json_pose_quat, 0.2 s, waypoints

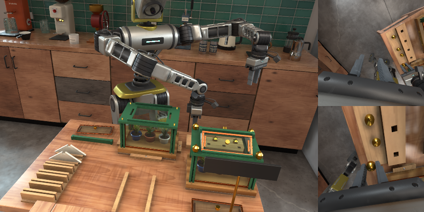R 366 114 67, 0 1 -100, 82 -58 0, 24. L 419 391 280, 0 0 -100, 20 -98 0, 36. Base. Camera 1246 -579 735, -78 43 -46, 46 88 5
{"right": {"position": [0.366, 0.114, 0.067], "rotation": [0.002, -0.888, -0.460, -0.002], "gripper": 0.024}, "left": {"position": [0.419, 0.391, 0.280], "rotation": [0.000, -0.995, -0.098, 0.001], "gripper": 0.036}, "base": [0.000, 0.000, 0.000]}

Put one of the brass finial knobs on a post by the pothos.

{"right": {"position": [0.366, 0.114, 0.113], "rotation": [0.002, -0.888, -0.460, -0.001], "gripper": 0.000}}
